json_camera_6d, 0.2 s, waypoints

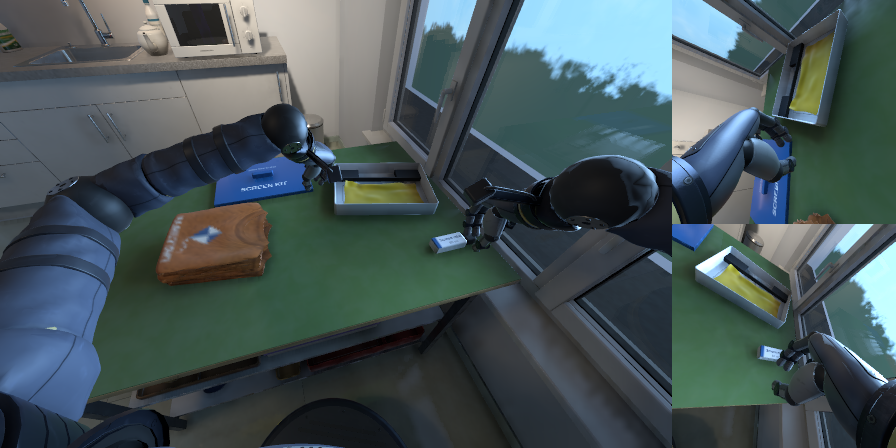R 265 26 457, 0 69 72, 14 -72 68, 22, tips 15 28 124, 23 66 125, 6 66 126, -10 40 66, -22 39 59. L -55 -103 597, -26 49 83, -64 56 -53, 23, tips 15 -28 124, 23 -66 125, 7 -65 125, -10 -40 66, -22 -39 60. Base. Camera 501, 0 -69 -72
{"right": {"position": [0.265, 0.026, 0.457], "rotation": [-0.990, -0.103, 0.096, 0.141, -0.716, 0.684], "gripper": 0.022, "thumb": [0.015, 0.028, 0.124], "index": [0.023, 0.066, 0.125], "middle": [0.006, 0.066, 0.126], "ring": [-0.010, 0.040, 0.066], "little": [-0.022, 0.039, 0.059]}, "left": {"position": [-0.055, -0.103, 0.597], "rotation": [0.727, 0.666, -0.168, -0.635, 0.559, -0.533], "gripper": 0.023, "thumb": [0.015, -0.028, 0.124], "index": [0.023, -0.066, 0.125], "middle": [0.007, -0.065, 0.125], "ring": [-0.010, -0.040, 0.066], "little": [-0.022, -0.039, 0.060]}, "base": [0.000, 0.000, 0.000]}

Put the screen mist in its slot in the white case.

{"right": {"position": [0.267, 0.027, 0.457], "rotation": [-0.991, -0.099, 0.088, 0.133, -0.719, 0.683], "gripper": 0.023, "thumb": [0.015, 0.027, 0.125], "index": [0.024, 0.066, 0.125], "middle": [0.006, 0.066, 0.126], "ring": [-0.010, 0.040, 0.066], "little": [-0.021, 0.039, 0.059]}, "left": {"position": [-0.054, -0.103, 0.597], "rotation": [0.726, 0.667, -0.167, -0.635, 0.558, -0.534], "gripper": 0.023, "thumb": [0.015, -0.028, 0.124], "index": [0.024, -0.066, 0.125], "middle": [0.007, -0.066, 0.126], "ring": [-0.010, -0.040, 0.065], "little": [-0.021, -0.039, 0.060]}, "base": [0.000, 0.000, -0.079]}
